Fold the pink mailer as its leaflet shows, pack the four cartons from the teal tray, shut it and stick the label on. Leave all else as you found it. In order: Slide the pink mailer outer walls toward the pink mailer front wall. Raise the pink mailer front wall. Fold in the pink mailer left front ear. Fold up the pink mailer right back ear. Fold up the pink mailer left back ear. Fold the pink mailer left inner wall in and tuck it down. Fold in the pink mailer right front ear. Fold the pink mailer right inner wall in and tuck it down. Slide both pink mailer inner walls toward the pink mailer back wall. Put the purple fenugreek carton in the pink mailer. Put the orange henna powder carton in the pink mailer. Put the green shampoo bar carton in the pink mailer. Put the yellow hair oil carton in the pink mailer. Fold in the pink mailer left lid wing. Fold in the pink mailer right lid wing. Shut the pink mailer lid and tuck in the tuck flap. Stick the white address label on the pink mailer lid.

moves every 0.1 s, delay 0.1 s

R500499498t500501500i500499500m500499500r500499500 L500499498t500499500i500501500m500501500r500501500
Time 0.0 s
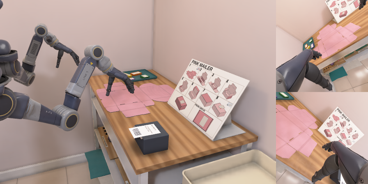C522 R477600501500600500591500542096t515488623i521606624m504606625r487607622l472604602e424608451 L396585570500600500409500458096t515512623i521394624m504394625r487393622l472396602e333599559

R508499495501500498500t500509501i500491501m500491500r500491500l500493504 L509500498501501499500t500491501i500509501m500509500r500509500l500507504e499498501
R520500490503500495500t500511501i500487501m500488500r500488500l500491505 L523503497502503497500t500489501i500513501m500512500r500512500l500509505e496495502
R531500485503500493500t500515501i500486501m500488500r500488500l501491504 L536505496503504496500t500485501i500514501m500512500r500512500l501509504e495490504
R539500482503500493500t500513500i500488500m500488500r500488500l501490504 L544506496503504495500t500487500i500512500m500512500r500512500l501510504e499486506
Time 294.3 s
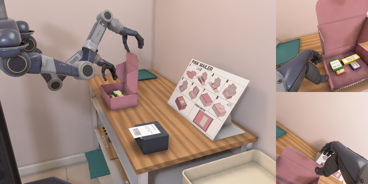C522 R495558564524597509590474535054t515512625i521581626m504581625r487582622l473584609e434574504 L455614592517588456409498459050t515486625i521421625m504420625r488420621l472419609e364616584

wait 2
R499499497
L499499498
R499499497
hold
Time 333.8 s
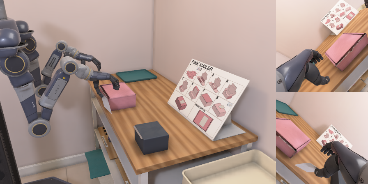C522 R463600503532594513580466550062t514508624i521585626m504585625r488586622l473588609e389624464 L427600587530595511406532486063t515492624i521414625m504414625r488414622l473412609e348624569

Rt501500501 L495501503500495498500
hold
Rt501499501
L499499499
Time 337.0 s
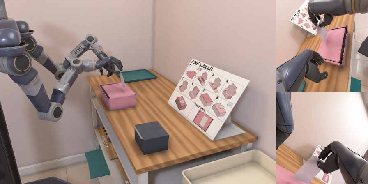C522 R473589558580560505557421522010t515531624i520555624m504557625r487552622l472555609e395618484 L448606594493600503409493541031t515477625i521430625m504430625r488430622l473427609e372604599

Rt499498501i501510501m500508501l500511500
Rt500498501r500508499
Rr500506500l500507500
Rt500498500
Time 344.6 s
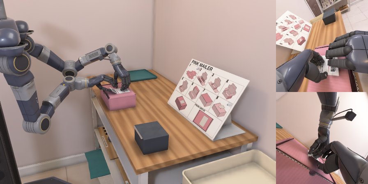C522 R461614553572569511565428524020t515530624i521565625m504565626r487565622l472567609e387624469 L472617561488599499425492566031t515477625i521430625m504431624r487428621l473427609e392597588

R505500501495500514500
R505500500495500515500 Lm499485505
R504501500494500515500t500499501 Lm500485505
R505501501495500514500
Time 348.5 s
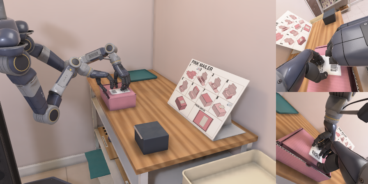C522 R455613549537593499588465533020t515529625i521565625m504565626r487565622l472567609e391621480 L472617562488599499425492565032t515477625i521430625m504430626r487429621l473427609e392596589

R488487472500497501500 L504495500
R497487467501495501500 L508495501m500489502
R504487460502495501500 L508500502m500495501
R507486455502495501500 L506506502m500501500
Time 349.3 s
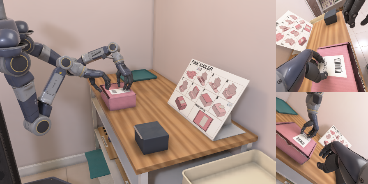C522 R456602515534594508583466544020t515529625i521565625m504565626r487565622l472567609e386625465 L477616562487599498426492566037t515477625i521430625m505420627r487429621l473427609e396593588

R511494469501495501500 L487492499m499510498
R507495477501496501500 L478489494
R503497485501497500500 L474494491m500501500
R501498492 L476502490
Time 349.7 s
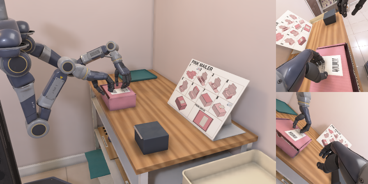C522 R461600503532594512581466549020t515529625i521565625m504565626r487565622l472567609e387625464 L470613561486599499425490565031t515477625i521430625m504431625r487429621l473427609e392597589

L486508494
R500500500500500501500 L496511499
L500512500
L499510500
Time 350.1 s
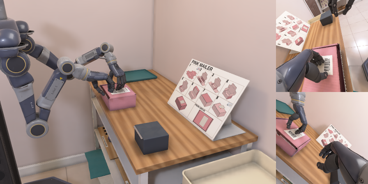C522 R461600502532594512580467549020t515529625i521565625m504565626r487565622l472567609e387625464 L466617559486599499425490565031t515477625i521430625m504431625r487429621l473427609e389600589

L498501500m500498501
L496494500
L491489497
L484488494
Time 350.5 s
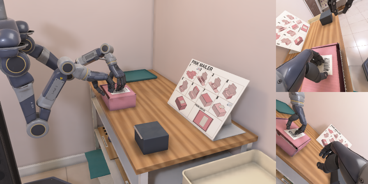C522 R461600502531594512580467549020t515529625i521565625m504565626r487565622l472567609e387625464 L465616559485599499425490566032t515477625i521430625m504430625r487429621l473427609e389600589

L481495492
L483502493
L490508496e492505501
L497511499
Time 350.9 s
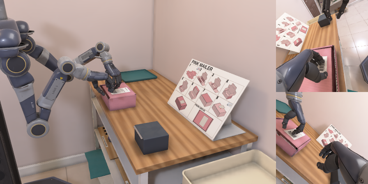C522 R461600502532594512580467549020t515529625i521565625m504565626r487565622l472567609e387625464 L458615556486599499425490565032t515477625i521430625m504430625r487429621l473427609e384603589

L500511500
L499510500
L498509500
hold
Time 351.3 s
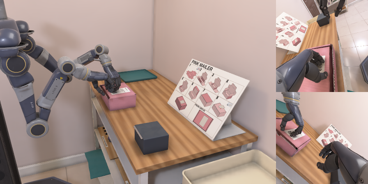C522 R461600502532594512580467549020t515529625i521565625m504565626r487565622l472567609e387625464 L458618556487599499425491566031t515477625i521430625m504432624r487430621l473427609e383605588

L498507501i499500500
Lm500497502
Lm500496503
hold
R499500501 Lm499495503r501499501
hold
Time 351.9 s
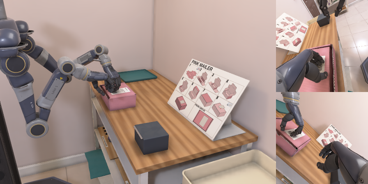C522 R461600502532594512580467549020t515529625i521565625m504565626r487565622l472567609e387625464 L458618556487599499425491566030t515477625i521430625m504432624r487430621l473427609e383605588

R499499501 Li500499501m499494504
hold
Lm499494504
Li501499500m499493504r499499501
Rt500492500i500508500m500508500r500508500l501508500 L498502501t500507500i501491500m499484503r499491500l500493500
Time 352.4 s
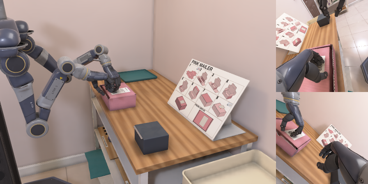C522 R461600502532594512580467549020t515529625i521565625m504565626r487565622l472567609e387625464 L458618555487599499425491566030t515477625i520430626m504432624r488430622l473427609e383605588

Rt500484500i500516500m500516500r500512500l500515500 L498492501t500515500i501480499m500474502r500485500l500485500
Rt500480500i500520500m500520500r500518500l499519500 L498484502500496500500i500485500m500472501r500485499
Rl500514500 L496479504501490496500i500492500m501485499
Rr500510500 L491478508501487493500i499500500m500502499r500497500
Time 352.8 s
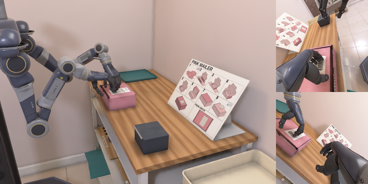C522 R461600502531594512580467549054t515513625i521582626m504582626r487579622l471584609e387625464 L458613557487599498422491562065t515490625i521413626m504406627r488415622l472413609e383604589

L486477512501486492500m500509499
R498500500 L482479517501485492500
L479483519501485492500
L476487520500486493500
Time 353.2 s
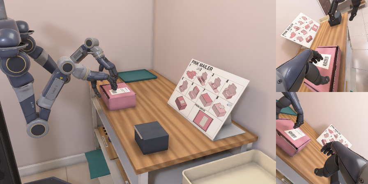C522 R461600502531594512580467549063t515508625i522586625m504586626r487586622l472588609e387625464 L452604563500600498410501543063t515492625i521414626m504413625r488414622l473412609e376608590

L474490520501486493500m500501500
L473493520501486492500
L473496520501486492500
L473497521501486493500
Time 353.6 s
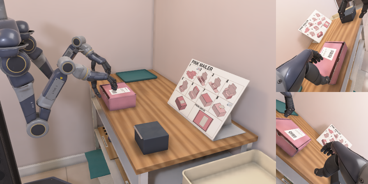C522 R461600502531594512580467549063t515508625i522586625m504586626r487586622l472588609e387625464 L441600572513599501403513522062t515492625i521414626m504414625r488414622l473412609e364616586

L474499520501485493500
L475500518501485493500
L477501516501486493500
L481501513501487493500
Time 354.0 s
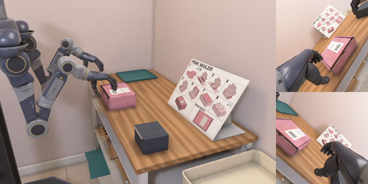C522 R461600502531594512580467549063t515508625i522586625m504586626r487586622l472588609e387625464 L431600581524597506403524500062t515492625i521414626m504414625r488414622l473412609e352622575

L485501510501487493500
L490501506501490495500
L494501503501494497500
hold
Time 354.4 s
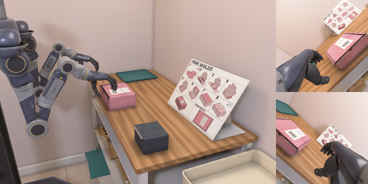C522 R461600502531594512580467549063t515508625i522586625m504586626r487586622l472588609e387625464 L425600586531594511407533484062t515492625i521414626m504414625r488414622l473412609e345625564

L499500500
hold
hold
hold
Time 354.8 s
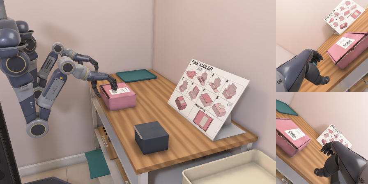C522 R461600502531594512580467549063t515508625i522586625m504586626r487586622l472588609e387625464 L425600586532594512407533484062t515492625i521414626m504414625r488414622l473412609e345625564

hold
R499500498
hold
R499499499
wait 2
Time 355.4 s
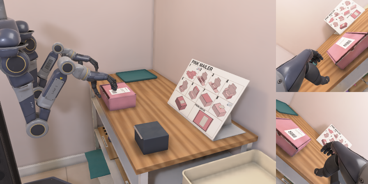C522 R461600502532594512580467549063t515508625i522586625m504586626r487586622l472588609e387625464 L425600586532594512407533484062t515492625i521414626m504414625r488414622l473412609e345625564

hold
hold
hold
hold
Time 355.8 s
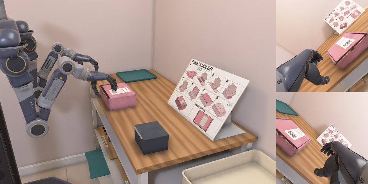C522 R461600502531594512580467549063t515508625i522586625m504586626r487586622l472588609e387625464 L425600586532594512407533484062t515492625i521414626m504414625r488414622l473412609e345625564

hold
hold
hold
hold
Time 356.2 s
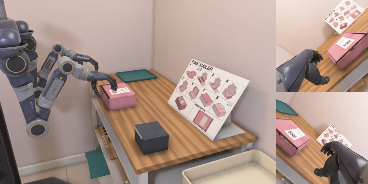C522 R461600502531594512580467549063t515508625i522586625m504586626r487586622l472588609e387625464 L425600586532594512407533484062t515492625i521414626m504414625r488414622l473412609e345625564

done
